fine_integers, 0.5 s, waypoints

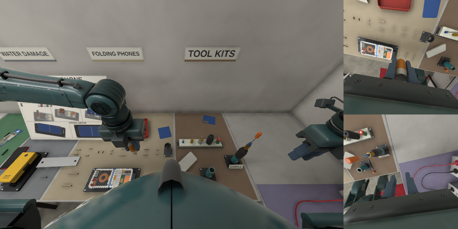R 258 -379 1030, 0 0 -100, 0 -100 0, 26. L 302 132 1001, 0 -1 -100, 1 -100 1, 23. Base. Head 0 46. Camera 111 0 1358, 69 0 -72, 0 -100 0
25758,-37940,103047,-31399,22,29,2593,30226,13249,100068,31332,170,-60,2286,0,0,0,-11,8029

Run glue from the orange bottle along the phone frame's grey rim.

25655,-37918,103086,-31402,22,17,2593,30125,13266,100106,31328,167,-37,1303,3076,-494,-9,9,8012
